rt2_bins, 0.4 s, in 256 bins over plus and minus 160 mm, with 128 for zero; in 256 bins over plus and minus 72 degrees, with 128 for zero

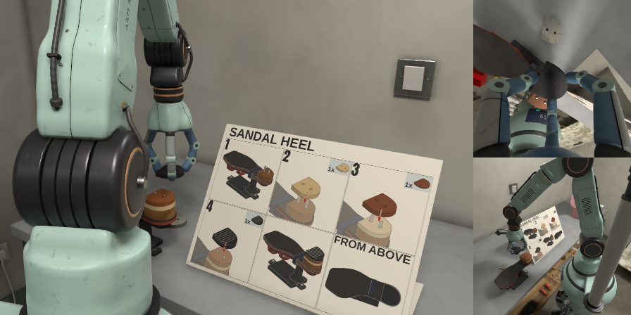R 389 61 169, 1 0 -100, -14 -99 0, 49, tips 0 -33 146, 29 16 146, -28 16 146. Base. Camera -429 -278 497, 92 22 -32, 24 -97 1

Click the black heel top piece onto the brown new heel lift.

0 81 126 121 128 128 110 193 128 128 128 128 128 128 128 128 128 128 128 128
